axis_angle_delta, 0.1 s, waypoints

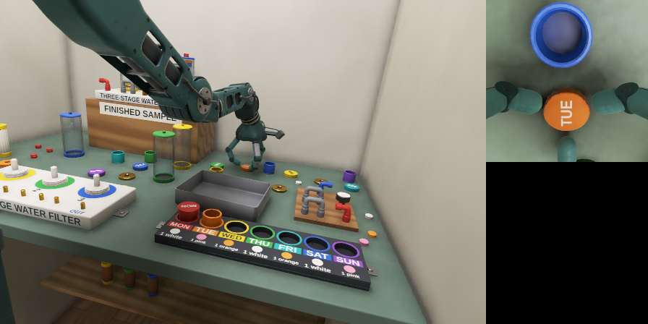R 678 -142 11, -1 0 -100, -89 45 1, 50, tips 0 -34 138, 29 16 138, -29 17 138. Base. Camera -192 -297 317, 93 18 -31, 22 -97 9

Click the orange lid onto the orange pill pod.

position: -0.1 0.0 -1.0; gripper: 4.2; thumb: 0.0 0.6 -0.1; index: -0.4 -0.2 -0.1; middle: 0.4 -0.2 -0.1
base: 0.0 0.0 0.0
